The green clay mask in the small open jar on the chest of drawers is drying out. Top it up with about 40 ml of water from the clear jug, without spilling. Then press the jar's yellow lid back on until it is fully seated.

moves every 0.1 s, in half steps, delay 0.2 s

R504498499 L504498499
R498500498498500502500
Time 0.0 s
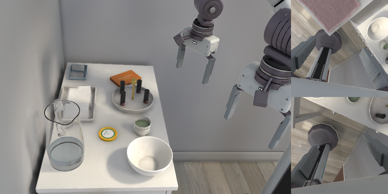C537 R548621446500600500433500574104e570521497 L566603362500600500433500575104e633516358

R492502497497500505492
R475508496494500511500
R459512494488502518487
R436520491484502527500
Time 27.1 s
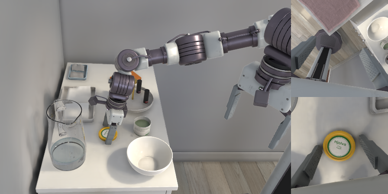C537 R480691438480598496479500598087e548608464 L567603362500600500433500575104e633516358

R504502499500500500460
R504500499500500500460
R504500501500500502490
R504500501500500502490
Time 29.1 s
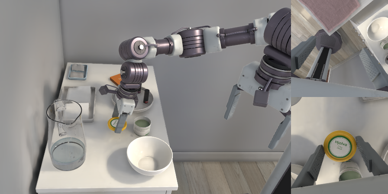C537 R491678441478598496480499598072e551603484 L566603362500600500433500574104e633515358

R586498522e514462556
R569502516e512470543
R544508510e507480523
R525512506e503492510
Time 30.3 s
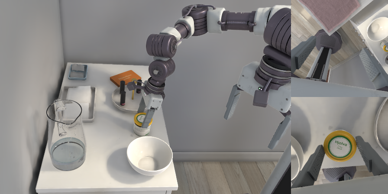C537 R512678447480598496480500598072e555593499 L566603362500600500433500575104e633516358

hold
hold
hold
R504502497
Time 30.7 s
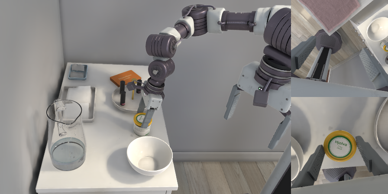C537 R511678447480598496480500598072e555594499 L566603362500600500433500575104e633516358

R506506497
R506508497
R504508499
R502508500
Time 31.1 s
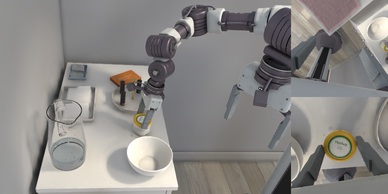C537 R512679446480598496480500598072e555594498 L566603362500600500433500575104e633516358

R502510500
R504510499
R504512501
R504516501
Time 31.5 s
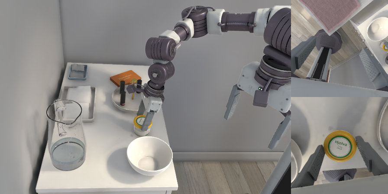C537 R512680446480598496480500598072e555595498 L566603362500600500433500575104e633515358

R504520501
R502524502
R502528502
R502530502
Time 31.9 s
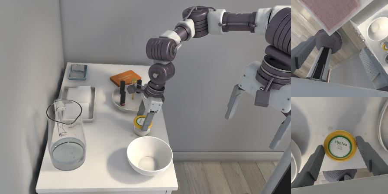C537 R512681446480598496480500598072e555595498 L567603362500600500433500574104e633516358

hold
R504532501
R504530501
R504524501
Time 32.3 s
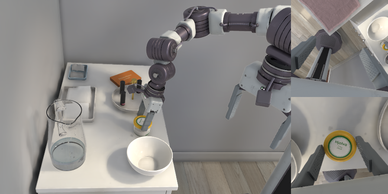C537 R512681446479598496480500598072e555596498 L567603362500600500433500574104e632516358

R504516501
R504510501
R504504501
hold
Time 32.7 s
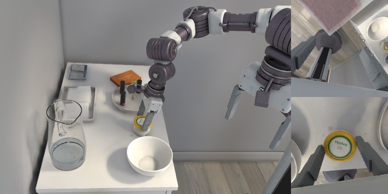C537 R512681446480598496480500598072e555595498 L567603362500600500433500575104e632516358

hold
R504502499
R504500499500500498516
hold
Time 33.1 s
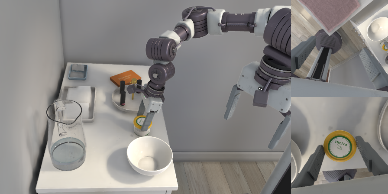C537 R512681446480598496480500598072e555595498 L566603362500600500433500575104e633516358

R502498500
hold
R504494499
R504490499
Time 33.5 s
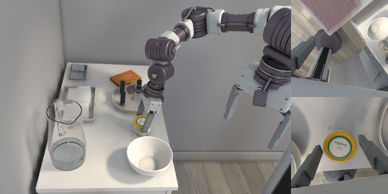C537 R512681446481598496480500598088e555595498 L566603362500600500433500575104e633516358

R504484499
R502470502e493484497
R502458502e492470501
R502440502e490462499
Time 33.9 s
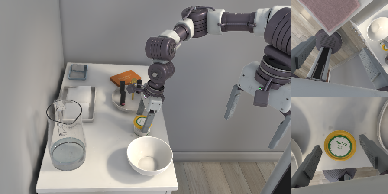C537 R512679446481598496480500598088e555594498 L566603362500600500433500574104e633515358

R504428499e490456499
R504418499e492458501
R504420499e492454499
R504430499e492452497
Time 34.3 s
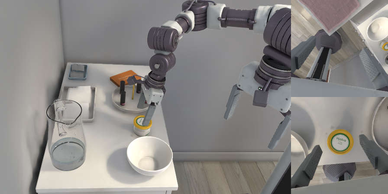C537 R512668446481598496480500598088e553585499 L566603362500600500433500575104e633516358

R502444498e491456493
R502460500e495470497
R502474502e495476497
R504488501e497490496
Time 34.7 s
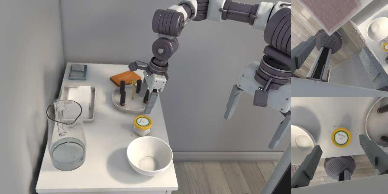C537 R512655446481598496480500598088e553577500 L566603362500600500433500575104e633516358

hold
hold
hold
hold
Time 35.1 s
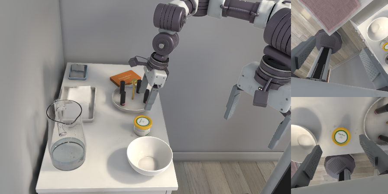C537 R512653446481598496480500598088e553576500 L566603362500600500433500575104e633516358

hold
hold
hold
hold
